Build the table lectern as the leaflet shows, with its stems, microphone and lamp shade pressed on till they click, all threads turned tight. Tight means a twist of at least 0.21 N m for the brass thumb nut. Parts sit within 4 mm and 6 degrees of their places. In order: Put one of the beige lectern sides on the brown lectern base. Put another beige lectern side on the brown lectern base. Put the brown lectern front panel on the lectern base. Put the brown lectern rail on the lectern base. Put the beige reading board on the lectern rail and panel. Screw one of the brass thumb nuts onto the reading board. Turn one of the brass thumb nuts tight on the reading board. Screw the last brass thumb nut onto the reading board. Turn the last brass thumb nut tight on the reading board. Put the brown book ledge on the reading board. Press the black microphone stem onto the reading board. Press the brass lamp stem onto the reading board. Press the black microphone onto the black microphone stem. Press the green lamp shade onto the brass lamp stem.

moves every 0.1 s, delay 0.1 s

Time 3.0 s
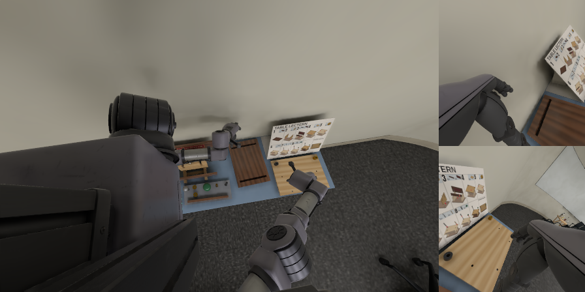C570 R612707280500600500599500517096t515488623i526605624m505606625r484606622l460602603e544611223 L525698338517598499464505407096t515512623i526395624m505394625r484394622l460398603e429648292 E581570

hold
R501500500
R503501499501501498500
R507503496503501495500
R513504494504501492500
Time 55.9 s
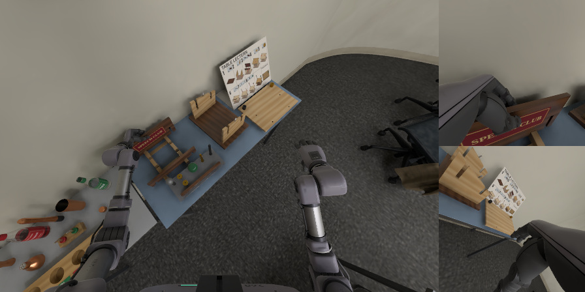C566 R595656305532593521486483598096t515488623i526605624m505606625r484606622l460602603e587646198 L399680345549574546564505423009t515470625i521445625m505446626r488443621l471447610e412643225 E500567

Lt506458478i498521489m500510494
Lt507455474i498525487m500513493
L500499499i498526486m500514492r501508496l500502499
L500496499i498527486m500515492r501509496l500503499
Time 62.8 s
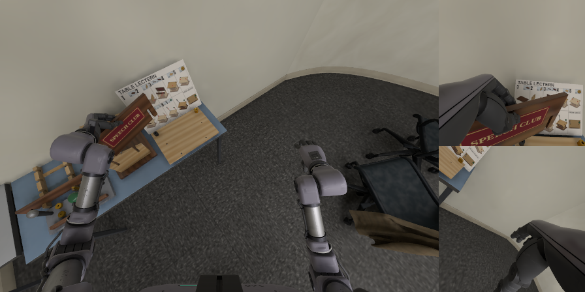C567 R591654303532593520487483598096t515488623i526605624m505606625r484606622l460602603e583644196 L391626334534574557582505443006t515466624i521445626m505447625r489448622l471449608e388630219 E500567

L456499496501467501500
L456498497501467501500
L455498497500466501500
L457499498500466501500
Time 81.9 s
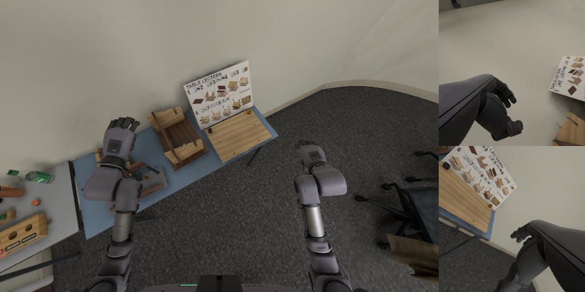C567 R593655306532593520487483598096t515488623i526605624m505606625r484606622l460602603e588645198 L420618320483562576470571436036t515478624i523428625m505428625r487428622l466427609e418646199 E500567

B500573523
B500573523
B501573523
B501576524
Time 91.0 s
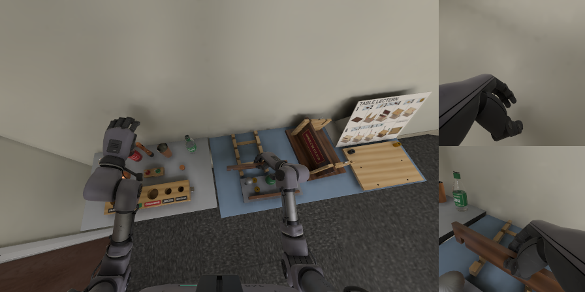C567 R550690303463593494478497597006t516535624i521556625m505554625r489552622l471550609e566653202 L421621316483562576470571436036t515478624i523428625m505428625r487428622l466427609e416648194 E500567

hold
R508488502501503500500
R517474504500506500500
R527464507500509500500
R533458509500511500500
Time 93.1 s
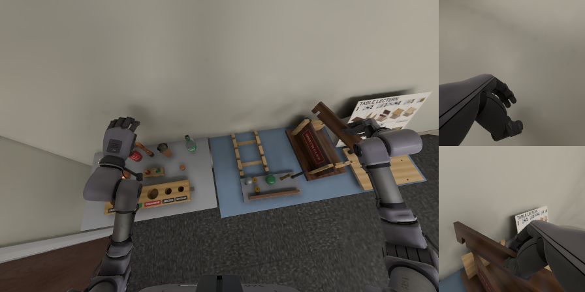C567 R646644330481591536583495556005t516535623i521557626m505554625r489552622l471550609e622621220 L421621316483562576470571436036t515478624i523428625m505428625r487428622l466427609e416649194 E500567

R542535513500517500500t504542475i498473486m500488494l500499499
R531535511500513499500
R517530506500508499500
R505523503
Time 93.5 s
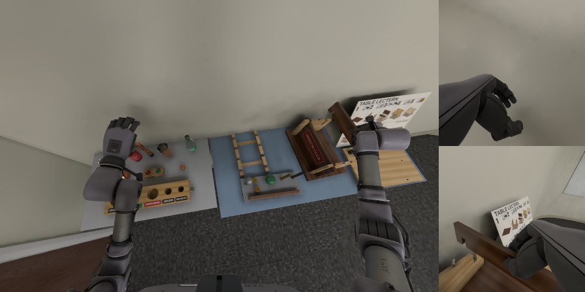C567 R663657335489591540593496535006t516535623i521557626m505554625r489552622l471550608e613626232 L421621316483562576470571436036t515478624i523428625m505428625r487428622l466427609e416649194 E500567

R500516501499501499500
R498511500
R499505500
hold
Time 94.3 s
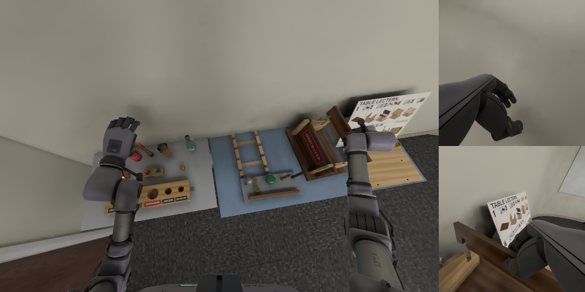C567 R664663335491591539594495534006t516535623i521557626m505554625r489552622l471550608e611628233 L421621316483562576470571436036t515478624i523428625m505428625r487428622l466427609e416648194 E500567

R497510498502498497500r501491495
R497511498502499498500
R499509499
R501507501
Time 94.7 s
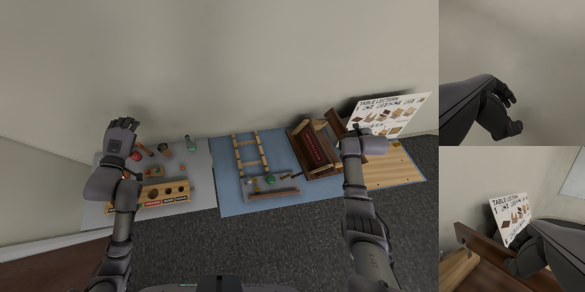C567 R663668335493591541593491535006t516535623i521557626m505554625r489551622l471550608e609630231 L421621316483562576470570436036t515478624i523428625m505428625r487428622l466427609e416648194 E500567

R501508500
R500510500
R499513500
R500517500
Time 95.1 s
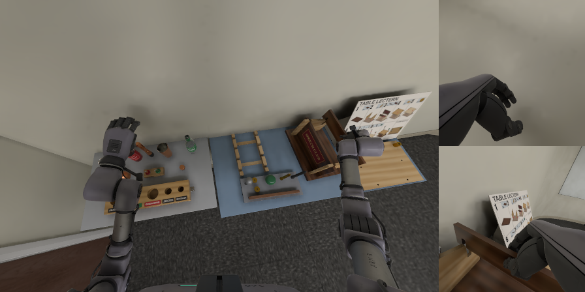C567 R663672335493591541593492535006t516535623i521556626m505554625r489551622l471550608e608631232 L421621316483562576470570436036t515478624i523428625m505428625r487428622l466427609e416648194 E500567

R500518500
R500517500
R500514500
R500512500
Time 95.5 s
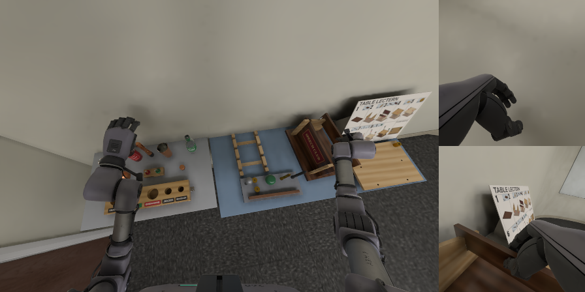C567 R663680335493591541593492535006t516535623i521556626m505554625r489551622l471550608e605632234 L421621316483562576470571436036t515478624i523428625m505428625r487428622l466427609e416648194 E500567

R500509500
R500509501
R500510501
R500512500
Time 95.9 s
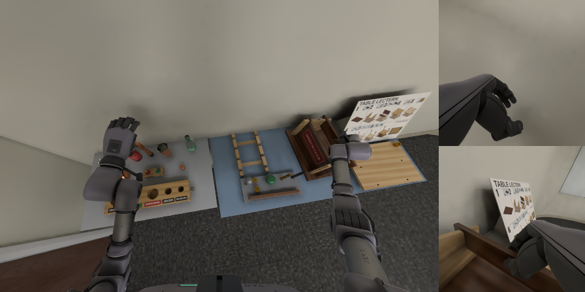C567 R663684335493591541593492535006t516535623i521556626m505554625r489551622l471550608e603633236 L421621316483562576470571436036t515478624i523428625m505428625r487428622l466427609e416648194 E500567

R500514500t503542476r501492496
R499514500
R499512500
R500506500
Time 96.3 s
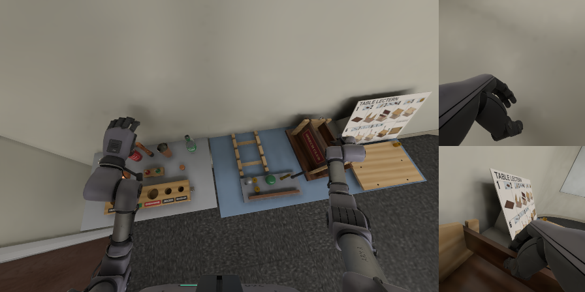C567 R663690335493591541593491535006t515535623i521556626m505554625r489552622l471550608e601633238 L421621316483562576470571436036t515478624i523428625m505428625r487428622l466427609e416648194 E500567

hold
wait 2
Rt501523491i499486494m500494497r500496498
R500500500t501500500i500499500m500499500r500499500
Rt500499500i500501500m500501500r500501500l500501500
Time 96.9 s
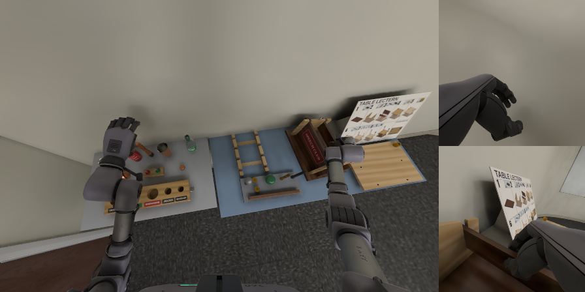C567 R663690335493591541593491535006t516535624i521557626m505555625r489552622l471550608e601633238 L421621316483562576470571436036t515478624i523428625m505428625r487428622l466427609e416648194 E500567

hold
Rt499501499i500501499m500501499r500501500l500502500
Rt499500500i500501500m500501500r500502500l500502500
R500497499t500496500i500505500m500506500r499506500l499506500
R500494498t499493500i501509500m500510500r499509499l497513501
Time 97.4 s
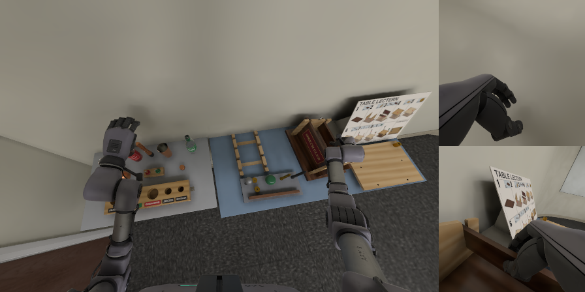C567 R663690335493591541593492535011t515532624i522559626m505557625r489554622l471552608e601633237 L421621316483562576470571436036t515478624i523428625m505428625r487428622l466427609e416648194 E500567

R501489498t500491500i501511499m500512500r499513500l497517501
R501485497t500491501i501510500m500511500r499510500
R502477495t500495500r499511500l498510500
R503470494t500498500
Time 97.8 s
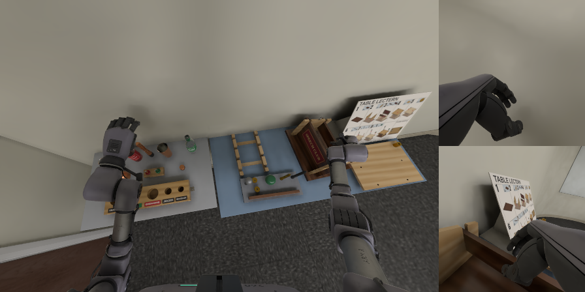C567 R663684334493591541593491535033t515522624i523571625m505570625r487567622l467568609e604633233 L421621316483562576470571436036t515478624i523428625m505428625r487428622l466427609e416648194 E500567

R502464494
R500460495
R499465497
R499470499
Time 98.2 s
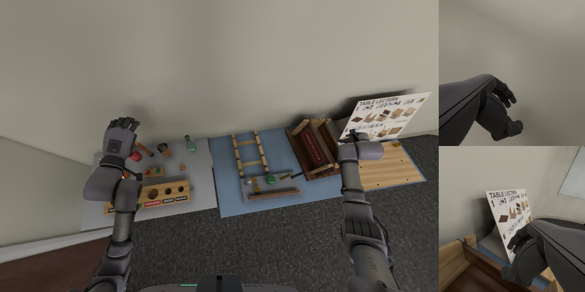C567 R664671332493591541593491535036t515522624i523572626m505572625r487573621l467573609e610631227 L421621316483562576470571436036t515478624i523428625m505428625r487428622l466427609e416648194 E500567

R500483500
hold
hold
hold
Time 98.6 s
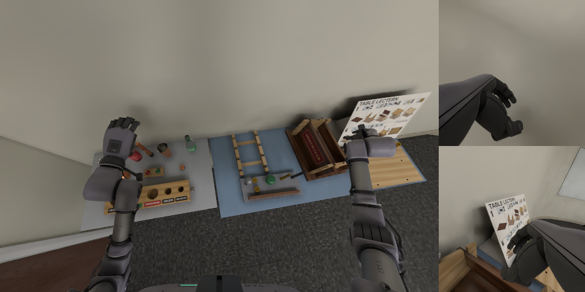C567 R663663331493591541593491535036t515522624i523572626m505572625r487573621l467573609e613628226 L421621316483562576470571436036t515478624i523428625m505428625r487428622l466427609e416648194 E500567

B502496496
B505488489
B509479481
B513471473
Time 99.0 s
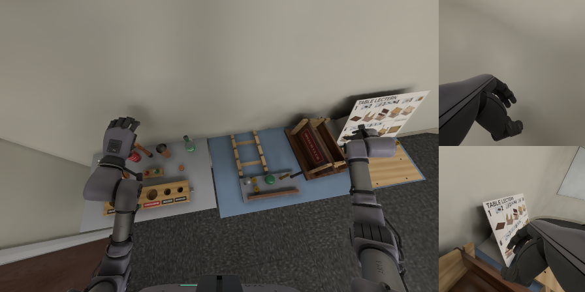C567 R667663330493591541594492534036t515522624i523572626m505572625r487573621l467573609e618628225 L425620318484562576469570436036t515478624i523428625m505428625r487428622l466427609e419648198 E500567

B516463465
B518457459
B521450453
B522445449
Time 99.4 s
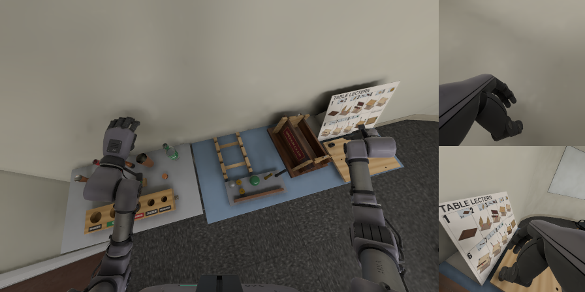C567 R674659330494591542594491533036t515522624i523572626m505572625r487573621l467573609e625624225 L431616320484562577469570436036t515478624i523428625m505428625r487428622l466427609e426644202 E500567

B524441445
B525437441
B525436440
B526435439
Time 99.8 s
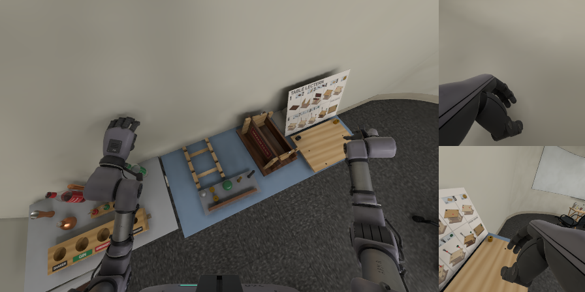C567 R674663328495591542595491530036t515522624i523572626m505572625r487573621l467573609e623629223 L431621324486562577467570437036t515478624i523428625m505428625r487428622l466427609e424649206 E500567

B526436440
B525438441
B524438442
B523443447
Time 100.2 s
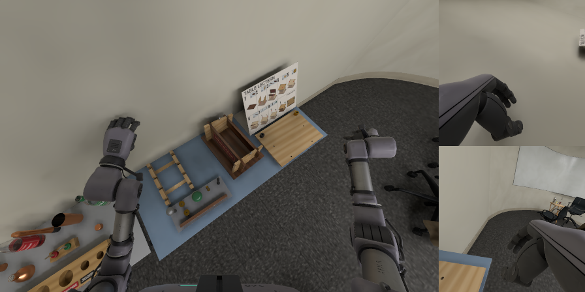C567 R667661333493591541594492534036t515522624i523572626m505572625r487573621l467573609e616626228 L424619320483562576470570436036t515478624i523428625m505428625r487428622l466427609e418647198 E500567

B521449452
B519454457
B517461463
B514468470
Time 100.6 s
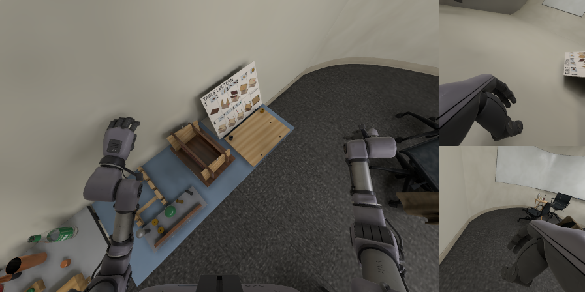C567 R666661333493591541593492535036t515522624i523572626m505572625r487573621l467573609e616627227 L424619317483562576470570436036t515478624i523428625m505428625r487428622l466427609e418647196 E500567

B511475476
B507484484
B503493492
hold
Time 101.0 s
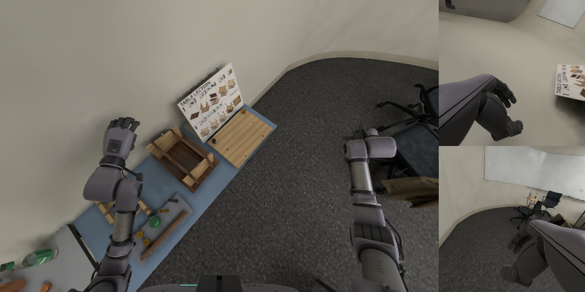C567 R668657333493591541593491535036t515522624i523572626m505572625r487573621l467573609e617622228 L425615319483562576470571436036t515478624i523428625m505428625r487428622l466427609e419643197 E500567

hold
hold
hold
hold
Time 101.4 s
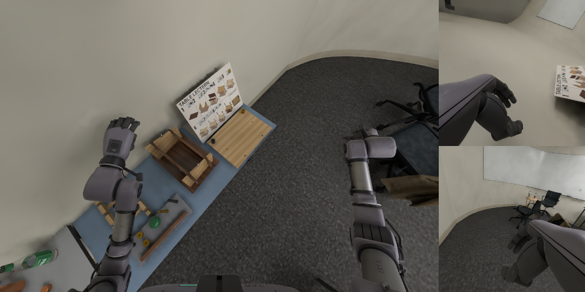C566 R663661335493591541593492535036t515522624i523572626m505572625r487573621l467573609e613627230 L421619319483562576470571436036t515478624i523428625m505428625r487428622l466427609e415647198 E500567

hold
hold
Rt500495501i501506501m500503500r500497500
Rt500484502i502517502m500513502r501484491l502491498
Rt500473500i503528500m500525501r502469472l505473486
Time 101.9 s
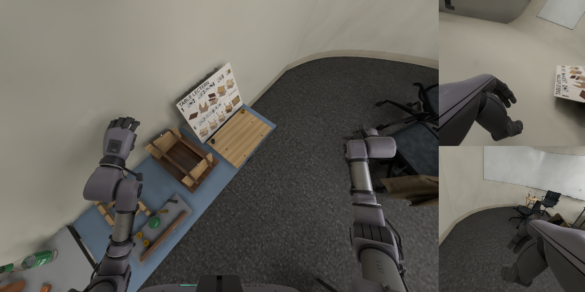C566 R663661335493591541593491535041t515519625i523576626m505573625r487571621l467572609e613627229 L421619319483562576470571436036t515478624i523428625m505428625r487428622l466427609e415647198 E500567

Rt500472498i503526498m500529500r502470453l507466467
Rt500480497i502516497m500522498r501483458l504475455
Rr500497476l501491466
Rr500500492
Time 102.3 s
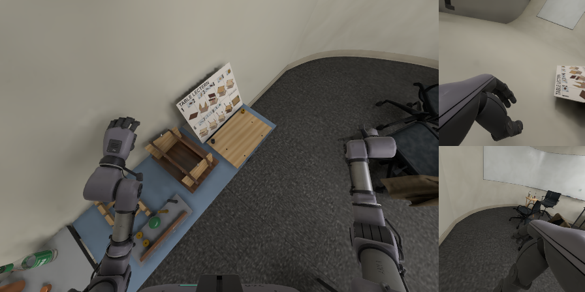C566 R663661335493591541593491535096t515490623i526604625m505604626r489539573l473536570e613627229 L421619319483562576470571436036t515478624i523428625m505428625r487428622l466427609e415647198 E500567

Rr500501495l500501495
hold
hold
R488505499501503506500t500508502i500497501m500496500l500500499
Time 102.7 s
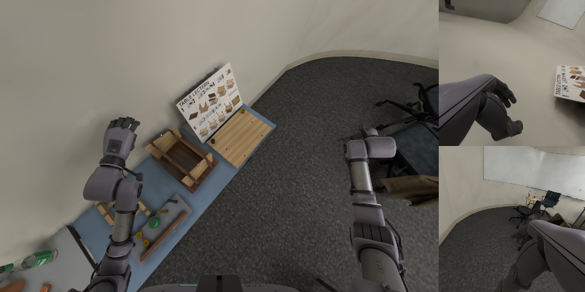C566 R663661335493591541593491535096t515488623i526605625m505606625r489540567l473537560e613627229 L421619319483562576470571436036t515478624i523428625m505428625r487428622l466427609e415647198 E500567

R474510498502506512500t500512501i499494501m500493500
R461515496502509517500t500514501i499490501m500490500
R454517495502511520500t500512500i499490500m500489500
R448519494501513523500t500511500i499490499m500489500
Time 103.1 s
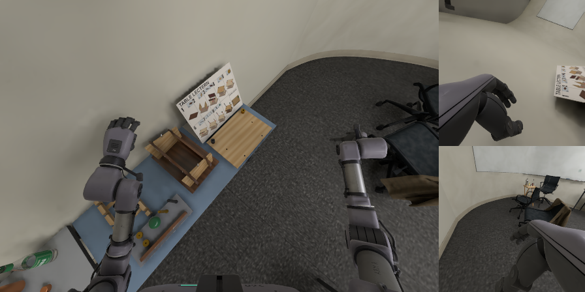C566 R647667334478586546597512523079t515502624i525595626m505596625r489540566l473537560e609631227 L421619319483562576470570436036t515478624i523428625m505428625r487428622l466427609e415647198 E500567

R445520494500514524500t500511500i499490499m500489500
R442522494499515524500t500511500i499490500m500489500
R441522495498515524500t500511500i499489500m500489500
R440522495498515524500t500503500i499489500m500489500
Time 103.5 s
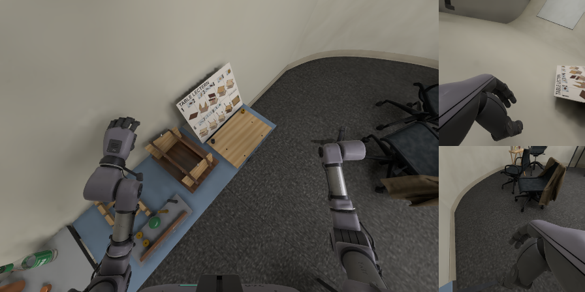C566 R623675331461575553589545502053t515515624i524582625m505582625r489540566l473537559e600638225 L421619319483562576470570436036t515478624i523428625m505428625r487428622l466427609e415647198 E500567

R441521494496516523500t500502500i500495500m500495500
R441522494495516523500t500502500i500496500m500495500
R442521495494515522500t500504500m500498500
R441521494493515521500t501519497i499490499m500491498r500500498l500500498
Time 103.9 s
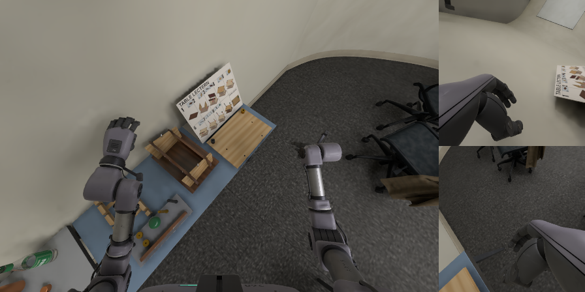C566 R600683330452565559570569482043t515517624i523576625m505576625r489540566l473537559e589644225 L421619319483562576470570436036t515478624i523428625m505428625r487428622l466427609e415647198 E500567

R442521495492514521500t500501500i500499500m500499500r500501500l500501500
R440522495491514521500r500500501l500500501
R442521495490514519500m500504501r500500501l500500501
R446522495490513517500
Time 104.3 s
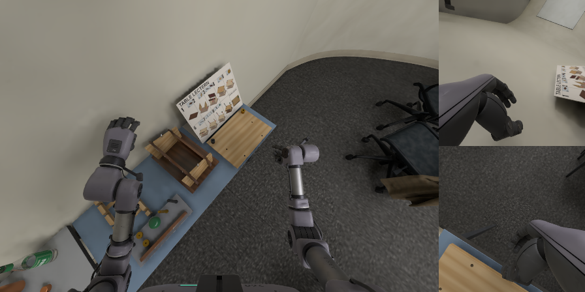C566 R575692327446557563541582460037t515522624i523573625m505573625r489540566l473538560e574648227 L421619319483562576470571436036t515478624i523428625m505428625r487428622l466427609e415647198 E500567

R455523496491510514500
R473525498494506508500
R486525499497503504500
R495516499499501502500
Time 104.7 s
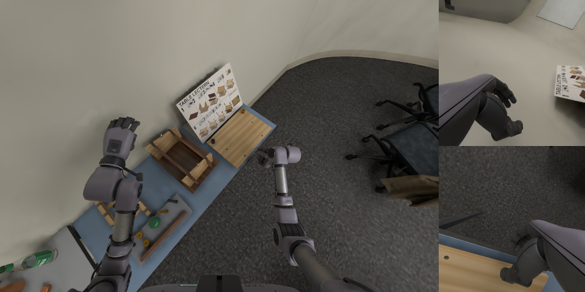C566 R558703326445554564520582447040t515519624i523574625m505574625r489540566l473538559e561650229 L421619319483562576470571436036t515478624i523428625m505428625r487428622l466427609e415647198 E500567

hold
R501501500
hold
R499501501
